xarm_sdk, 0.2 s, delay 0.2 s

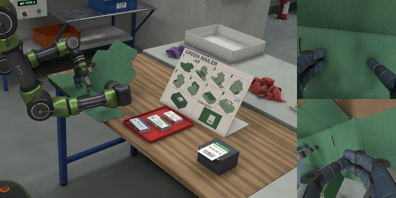R 551 -217 835, 16 61 -77, -19 -75 -63, 0, tips 0 -2 143, 12 4 145, -12 2 146. L 577 13 800, 10 1 -100, -4 -100 -1, 70, tips 0 44 146, 12 -43 146, -12 -43 146. Base. Camera -458 -1594 1748, 61 65 -46, 75 -65 7
right.set_servo_cartesian([550.6, -217.0, 834.6, -140.7, -0.3, -14.2])
right.set_gripper_position(0)
right.move_thumb(0.0, -2.3, 142.5)
right.move_index(11.5, 3.5, 145.3)
right.move_middle(-11.5, 2.4, 145.9)
left.set_servo_cartesian([576.6, 13.5, 800.2, -179.2, -5.7, -2.4])
left.set_gripper_position(471)
left.move_thumb(0.0, 44.1, 145.6)
left.move_index(11.5, -42.8, 146.5)
left.move_middle(-11.5, -43.1, 146.5)
base.move(0.0, 0.0, 0.0)

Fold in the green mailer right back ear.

right.set_servo_cartesian([656.0, -254.8, 824.5, -132.5, -7.4, -25.6])
right.move_thumb(0.0, -4.9, 143.7)
right.move_index(11.5, 4.9, 145.8)
right.move_middle(-11.5, 4.3, 145.9)
left.set_servo_cartesian([575.4, 14.1, 790.9, -179.6, -5.8, -2.5])
left.set_gripper_position(474)
left.move_thumb(0.0, 44.3, 145.8)
left.move_index(11.5, -42.7, 146.5)
left.move_middle(-11.5, -42.7, 147.6)
